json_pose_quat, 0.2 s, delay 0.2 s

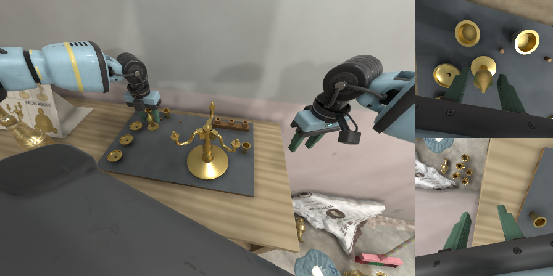R 543 -92 127, -1 0 -100, -63 78 0, 45. L 494 440 58, 0 0 -100, 29 -96 0, 46. Base. Head 26 50. Camera 173 33 490, 58 28 -76, 43 -90 0
{"right": {"position": [0.543, -0.092, 0.127], "rotation": [0.005, 0.333, -0.943, -0.001], "gripper": 0.045}, "left": {"position": [0.494, 0.440, 0.058], "rotation": [0.001, 0.989, 0.145, 0.000], "gripper": 0.046}, "base": [0.000, 0.000, 0.000], "head": [0.449, 0.869]}

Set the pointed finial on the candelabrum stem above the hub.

{"right": {"position": [0.542, -0.092, 0.127]}, "left": {"position": [0.493, 0.440, 0.057], "gripper": 0.015}}
